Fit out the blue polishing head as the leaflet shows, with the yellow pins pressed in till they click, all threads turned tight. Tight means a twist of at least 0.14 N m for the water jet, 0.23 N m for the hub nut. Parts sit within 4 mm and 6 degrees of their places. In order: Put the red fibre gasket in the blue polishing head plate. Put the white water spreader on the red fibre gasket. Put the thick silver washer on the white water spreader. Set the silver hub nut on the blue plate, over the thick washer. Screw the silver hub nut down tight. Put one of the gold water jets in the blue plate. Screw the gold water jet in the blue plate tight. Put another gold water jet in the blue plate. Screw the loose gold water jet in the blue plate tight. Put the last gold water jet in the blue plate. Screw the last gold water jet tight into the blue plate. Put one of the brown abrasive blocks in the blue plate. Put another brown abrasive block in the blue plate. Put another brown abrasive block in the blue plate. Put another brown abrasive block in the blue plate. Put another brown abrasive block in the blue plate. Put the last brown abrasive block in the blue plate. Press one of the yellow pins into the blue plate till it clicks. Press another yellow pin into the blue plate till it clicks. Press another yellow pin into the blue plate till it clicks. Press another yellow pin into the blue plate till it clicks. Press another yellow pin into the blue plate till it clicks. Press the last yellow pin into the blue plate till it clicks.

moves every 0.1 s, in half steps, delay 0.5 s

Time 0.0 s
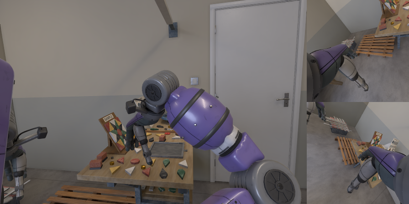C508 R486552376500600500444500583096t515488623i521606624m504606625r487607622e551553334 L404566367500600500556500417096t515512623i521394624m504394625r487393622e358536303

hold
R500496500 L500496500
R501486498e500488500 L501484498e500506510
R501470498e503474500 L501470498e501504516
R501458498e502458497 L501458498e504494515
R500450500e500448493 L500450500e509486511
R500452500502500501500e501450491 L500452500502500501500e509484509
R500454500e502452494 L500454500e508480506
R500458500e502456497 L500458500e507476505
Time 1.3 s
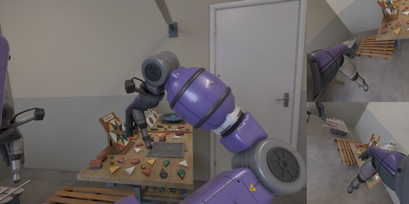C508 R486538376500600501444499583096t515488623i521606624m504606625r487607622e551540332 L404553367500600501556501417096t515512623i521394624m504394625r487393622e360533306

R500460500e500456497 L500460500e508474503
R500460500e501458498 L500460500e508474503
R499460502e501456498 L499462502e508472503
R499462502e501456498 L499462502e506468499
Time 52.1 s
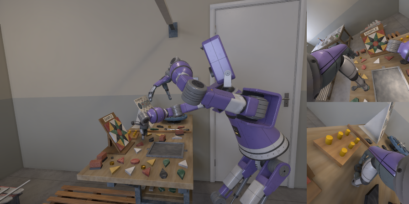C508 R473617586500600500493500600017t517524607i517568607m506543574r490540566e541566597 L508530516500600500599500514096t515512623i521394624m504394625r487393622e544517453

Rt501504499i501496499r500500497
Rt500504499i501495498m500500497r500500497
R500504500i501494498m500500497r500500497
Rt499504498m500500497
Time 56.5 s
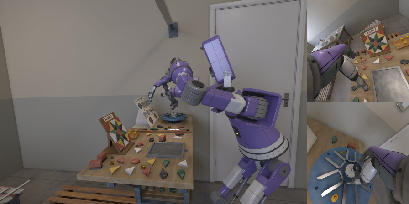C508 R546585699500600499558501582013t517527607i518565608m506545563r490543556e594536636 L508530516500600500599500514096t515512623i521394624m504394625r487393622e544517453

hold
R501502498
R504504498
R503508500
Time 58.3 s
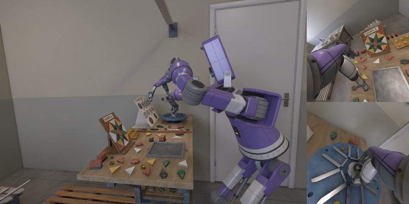C508 R546595699500600501558500581013t517527607i518565608m506545563r490543556e594537636 L508530516500600500599500514096t515512623i521394624m504394625r487393622e544517453

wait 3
R499500502t500503499i500496499
Rt500500499i500499500
Rt500499500i500501500
R500500500t500498500i500502500
Rt500497500i500503499
Rt499494500i499507500m500499504r500498504
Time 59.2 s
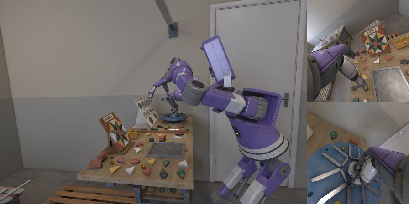C508 R546595699500600500558500581013t517527607i518565608m506545563r490543556e594537636 L508530516500600500599500514096t515512623i521394624m504394625r487393622e544517453

Rm500498507r500499505
Rm500498507r500499505
Rm500500506r500499506
Rm500500505
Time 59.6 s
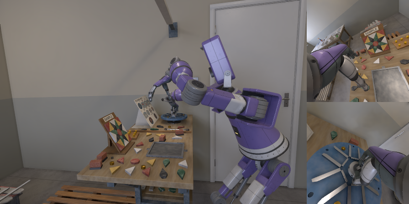C508 R546595699500600500558500581015t517526607i518567608m506545563r490543556e594537636 L508530516500600500599500514096t515512623i521394624m504394625r487393622e544517453

Rr500499504
hold
hold
R500498500
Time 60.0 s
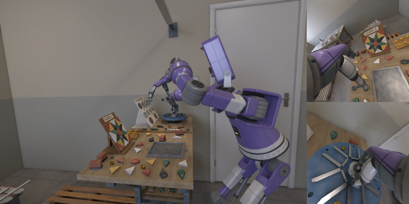C508 R546595699500600500558500581023t516520607i517573608m506543570r490541561e594537636 L508530516500600500599500514096t515512623i521394624m504394625r487393622e544517453

R500488500
R500472500
R500456500
R500448500
R500450500
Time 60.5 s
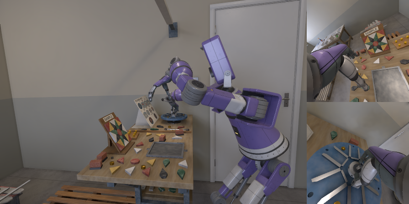C508 R546595699500600500558500581023t516520607i517573608m506543574r490540566e594537636 L508530516500600500599500514096t515512623i521394624m504394625r487393622e544517453

R500462500
R500476500
hold
hold
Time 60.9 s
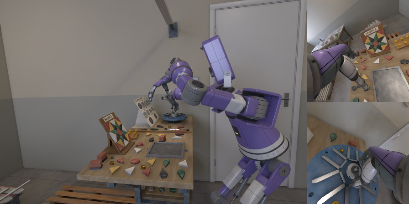C508 R546588699500600500558500581023t516520607i517573608m506543574r490540566e595536636 L508530516500600500599500514096t515512623i521394624m504394625r487393622e544517453

hold
B500501500
B502504501
B503507502
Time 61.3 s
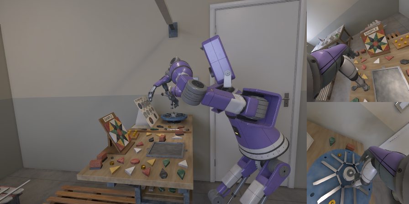C508 R546581699500600500558500581023t516520607i517573608m506543574r490540566e595536636 L508530516500600500599500514096t515512623i521394624m504394625r487393622e544517453

B505512504
B507516505
B509520506
B510523507
B511526509
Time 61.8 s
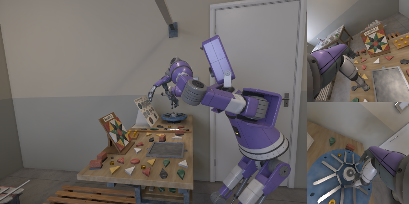C508 R546582698500600500558500581023t516520607i517573608m506543574r490540566e594536635 L508530515500600500599500515096t515512623i521394624m504394625r487393622e543517451

B512530510
B514533510
B515534510
B515536511
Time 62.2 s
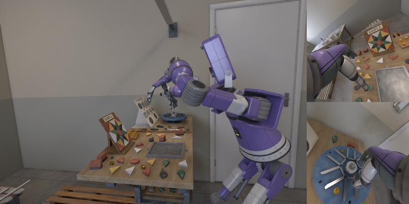C508 R541581689500600500557500582023t516520607i517573608m506543574r490540566e590536626 L505530505500600500599500516096t515512623i521394624m504394625r487393622e542517442

B516538512
B517539512
B517539512
B517540513
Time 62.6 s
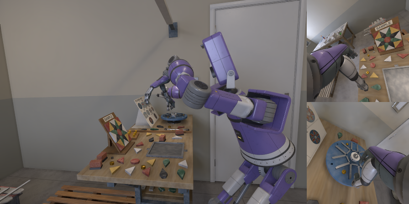C508 R533581673500600500555500584023t516520607i517573608m506543574r490540566e583536611 L502530488500600500598500519096t515512623i521394624m504394625r487393622e541517425

B516540513
B516539512
B516538512
B516537512
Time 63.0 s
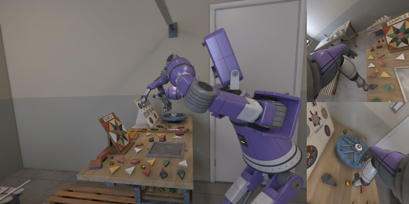C508 R523581653500600501552500586023t516520607i517573608m506543574r490540566e575536592 L499530467500600500597500522096t515512623i521394624m504394625r487393622e540517405

B515535511
B514533510
B513530509
B511527509
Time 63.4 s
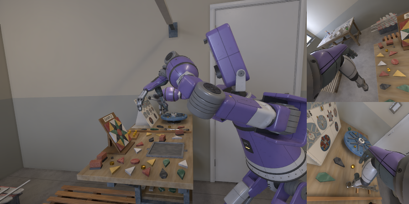C508 R514581632500600501549500587023t516520607i517573608m506543574r490540566e568536572 L496530445500600500597500526096t515512623i521394624m504394625r487393622e539517385

B510524508
B509521506
B508517505
B505513504
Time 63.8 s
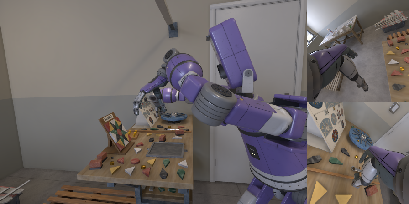C508 R506581613500600501546499589023t516520607i517573608m506543574r490540566e562536556 L495530425500600500596500529096t515512623i521394624m504394625r487393622e539517367

B503509503
R500502503497500500500 B502505501
hold
hold
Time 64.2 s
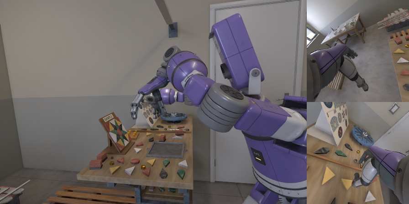C508 R501581600500600501544499590023t516520607i517573608m506543574r490540566e559536545 L494530412500600500595500531096t515512623i521394624m504394625r487393622e540517356

hold
hold
hold
hold
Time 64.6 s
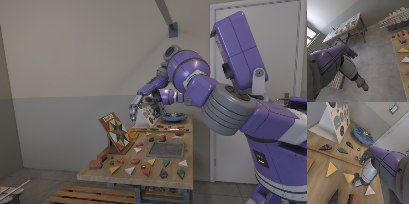C508 R500581595500600500543500590023t516520607i517573608m506543574r490540566e558536542 L494530408500600500595500532096t515512623i521394624m504394625r487393622e540517353

hold
R488502475500492500500t501503500i500497500
R475504446500482500500t501502499i500498499
R462508415500474500500t500504499i500496498m500500499r500500498
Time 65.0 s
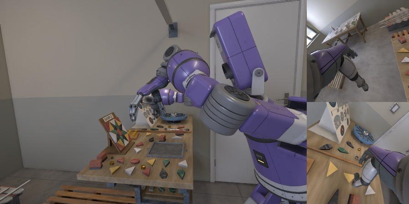C508 R500581596500600499543501590023t516520607i517573608m506543574r490540566e558536542 L494530408500600500595500531096t515512623i521394624m504394625r487393622e540517353

R453510396500468500500t500502500i500499500m500501500r499500500
R449510385500464500500i500497500r500500499
R447510384500464500500i500499501m500500501r500500501
R447510384500464500500i500498500
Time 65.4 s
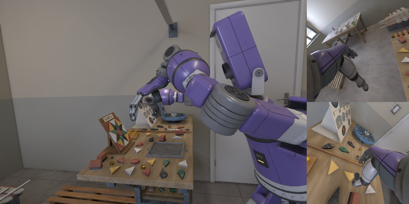C508 R497582590500600500538501593020t517522606i517571608m506543574r490540566e560535542 L494530408500600500595500531096t515512623i521394624m504394625r487393622e540517353

R446512382498462499500t500501500i500501500
R447510384497464500500i500501500
R447510384497464500500
R445510383500464500500
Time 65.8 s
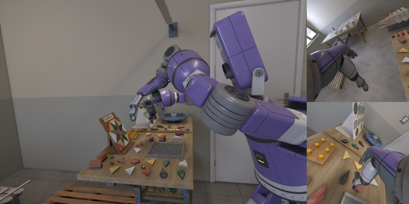C508 R487584568500600501514499599017t517524606i517568607m506544574r490540565e560535542 L494530408500600500595500532096t515512623i521394624m504394625r487393622e540517353

R447510384500464500500
R449512385498464499500
R446510386498464499500
R439512389500464500500e436520459
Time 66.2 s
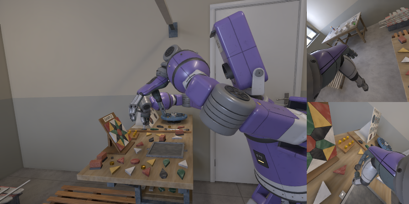C508 R476586543500600500488500599016t517525606i517569607m506543574r490540566e552538540 L494530408500600500595500532096t515512623i521394624m504394625r487393622e540517353

R431516400499468502500e436522452
R410524427499476502500e431524442
R395534455499484502500
R394534484
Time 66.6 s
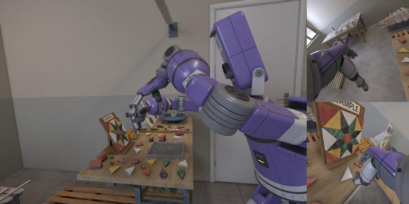C508 R465588518501600500462500593016t517525606i517569607m506543574r490540566e540544534 L494530408500600500595500531096t515512623i521394624m504394625r487393622e540517353

R403536498
R437536507
R467536506
R488524506
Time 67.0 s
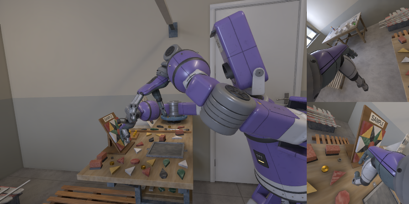C508 R448593502500600500446500584016t517525606i517569607m506543574r490540566e525549521 L494530408500600500595500532096t515512623i521394624m504394625r487393622e540517353

hold
R500500503500500500500
R500500500
hold
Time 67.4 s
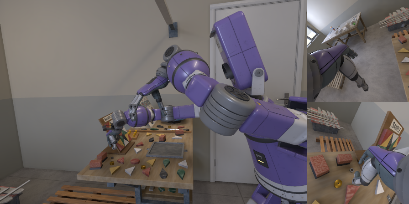C508 R433601502500600500445501584016t517525606i517569607m506543574r490540566e517553510 L494530408500600500595500531096t515512623i521394624m504394625r487393622e540517353

R499502502501498498500
R500508507508490489500
R496516512517484480500
R497522515518482478500
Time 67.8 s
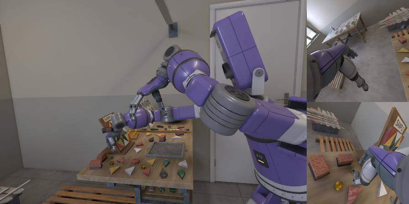C508 R433602502500600500445500584016t517525606i517569607m506543574r490540566e517553510 L494530408500600500595500531096t515512623i521394624m504394625r487393622e540517353

R498528513515484482500
R500536510508490489500
R500544503503496495500
R499542502
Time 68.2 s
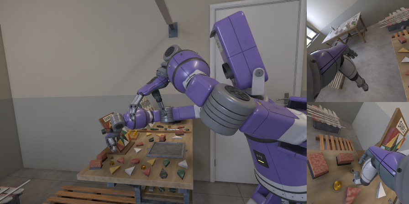C508 R433603504508600506440500580016t517525606i517569607m506543574r490540566e515554507 L494530408500600500595500532096t515512623i521394624m504394625r487393622e540517353

R500536500
R500526500
R500516500
hold
